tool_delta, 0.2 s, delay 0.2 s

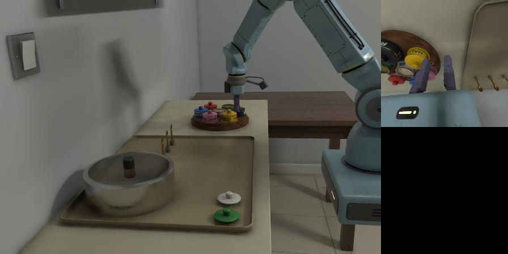R 146 361 1332, -2 100 0, -6 0 -100, 29. Base. Camera 457, -2 30 95, 100 5 0

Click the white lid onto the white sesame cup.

R491602509499501500500 B500500500
